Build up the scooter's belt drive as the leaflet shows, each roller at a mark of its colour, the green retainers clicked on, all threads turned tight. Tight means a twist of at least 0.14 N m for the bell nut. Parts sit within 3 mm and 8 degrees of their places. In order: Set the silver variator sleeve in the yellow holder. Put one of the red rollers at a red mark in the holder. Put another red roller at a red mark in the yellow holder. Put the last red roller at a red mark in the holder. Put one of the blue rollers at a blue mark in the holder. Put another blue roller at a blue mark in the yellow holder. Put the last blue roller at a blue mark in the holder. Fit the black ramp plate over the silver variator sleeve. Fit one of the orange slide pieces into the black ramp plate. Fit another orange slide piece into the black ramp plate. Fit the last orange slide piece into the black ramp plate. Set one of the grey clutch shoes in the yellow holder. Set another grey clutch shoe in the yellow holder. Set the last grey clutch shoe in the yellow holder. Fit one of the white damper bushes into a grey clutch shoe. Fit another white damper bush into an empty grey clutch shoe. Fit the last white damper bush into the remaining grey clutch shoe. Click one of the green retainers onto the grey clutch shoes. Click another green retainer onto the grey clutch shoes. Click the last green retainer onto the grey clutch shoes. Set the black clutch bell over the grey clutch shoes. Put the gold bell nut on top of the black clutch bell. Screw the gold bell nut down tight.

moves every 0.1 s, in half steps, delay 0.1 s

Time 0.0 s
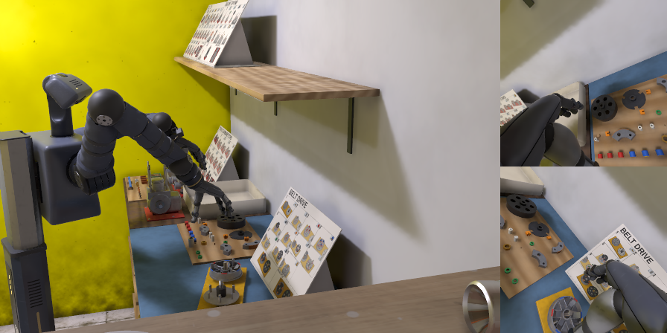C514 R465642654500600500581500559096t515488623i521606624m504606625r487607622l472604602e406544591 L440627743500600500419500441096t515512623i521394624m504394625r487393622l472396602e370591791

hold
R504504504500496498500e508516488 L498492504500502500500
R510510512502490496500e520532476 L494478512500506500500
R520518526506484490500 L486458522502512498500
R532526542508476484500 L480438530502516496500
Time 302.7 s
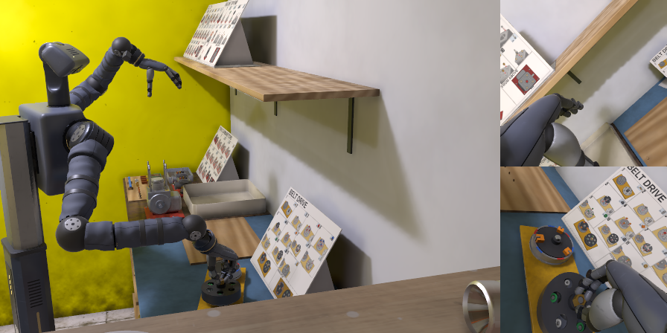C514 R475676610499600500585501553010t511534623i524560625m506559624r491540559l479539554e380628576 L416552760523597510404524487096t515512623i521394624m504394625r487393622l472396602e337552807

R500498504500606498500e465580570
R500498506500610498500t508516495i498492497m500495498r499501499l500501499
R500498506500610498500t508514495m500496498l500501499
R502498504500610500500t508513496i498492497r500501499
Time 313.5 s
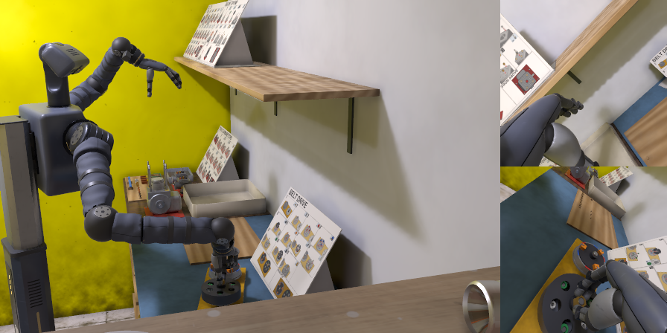C514 R475676611500600500515500599012t515532624i523558625m506560625r491540558l479540553e397618572 L416553760523597510404524487096t515512623i521394624m504394625r487393622l472396602e337552807

R500500502500568500500t501519494i499492497m500490496l500501499
R500500502500568500500t502520493i498492497m500490495r499501499l500501499
R500500502500568500500t502522492i498492497m499489495
R500500502500570500500r499501499l500501499
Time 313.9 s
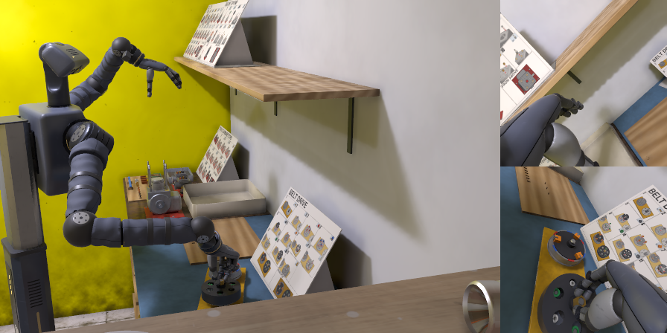C514 R475676611500600500562500578011t515532624i524557625m507560626r490541557l478541551e385621571 L416553760523597510404524487096t515512623i521394624m504394625r487393622l472396602e337552807

R500500502500570500500r500502499
R500500502502570500500
R500500502500570500500
R500500502500570500500m501488494e480562550
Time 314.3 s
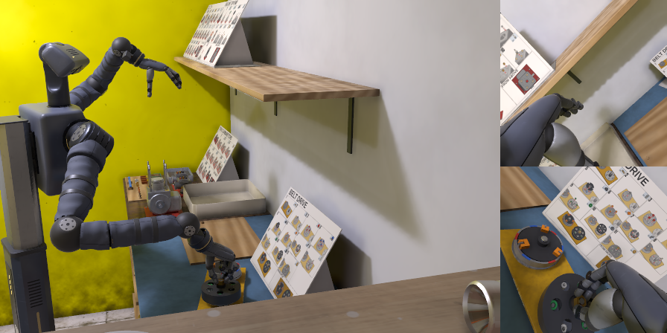C514 R475676611500600500593500536011t514533624i524557625m505560626r490543556l478542551e377628576 L416553760523597510404524487096t515512623i521394624m504394625r487393622l472396602e337552807

R500500502500568500500
R500500502500552500500
hold
R500500500500506502500
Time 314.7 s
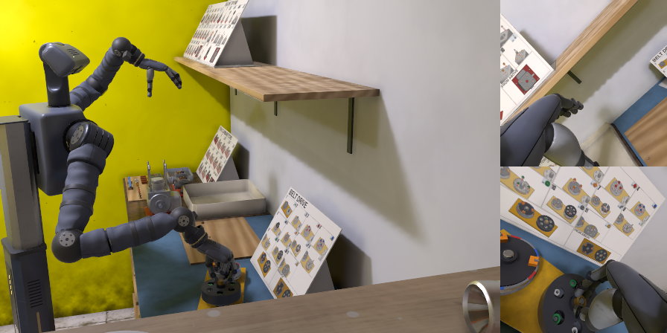C514 R475676611501600500600499495011t513533624i524557625m507561626r490543556l478542551e375638585 L416553761523597510404524487096t515512623i521394624m504394625r487393622l472396602e337552807

hold
Rt504520492
Rt502510497i499497499m499494498
R500498500t500499500i500501500m500500501
Rt500499500i500502500m500502500
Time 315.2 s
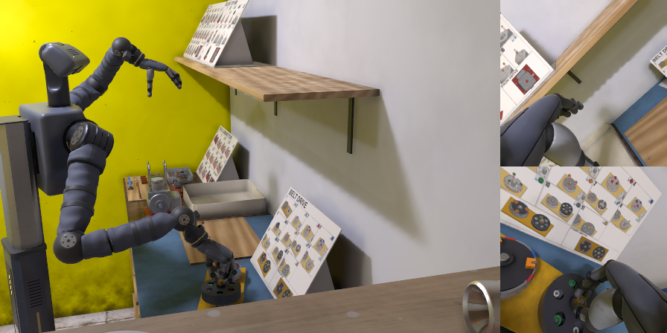C514 R476676611500600500600500494013t513532624i524557625m507562626r490543556l478542551e376638585 L416553761523597510404524487096t515512623i521394624m504394625r487393622l472396602e337552807

Rt500498500i500503500m500503500
Rt500497500i500504500m500504499
Rt501495500i500508500m500505499r500499502l500499502
Rt501496500m500503499r500499504l500499503
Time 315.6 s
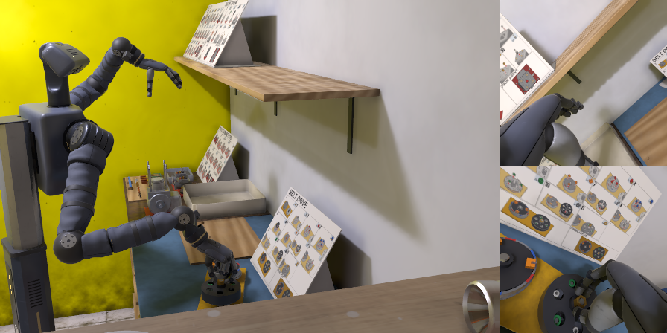C514 R476676611500600500600500494021t513528624i524562625m507566625r490543556l478542551e376638585 L416553761523597510404524487096t515512623i521394624m504394625r487393622l472396602e337552807

Rt502498500m499501500l501498506
Rr500499506l500499504
R500500500500498500500
R498500500500474500500r500499505l500500502
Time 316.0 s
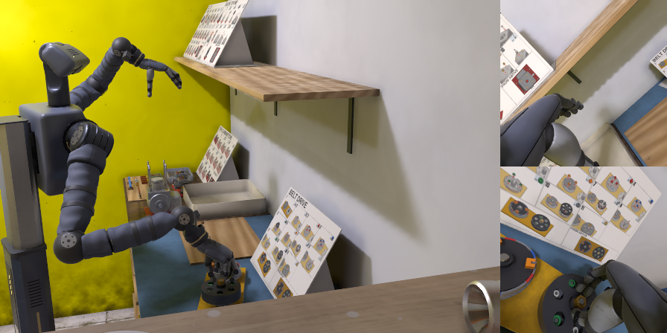C514 R476676611500600500600500494026t515526624i524567625m506568625r490541563l478540556e376638585 L416553761523597510404524487096t515512623i521394624m504394625r487393622l472396602e337552807

R498500500500436500500r500500502
R498500498500414500500r500500502
R500500498500408500500l501500501e535420442
R500500498500406500500
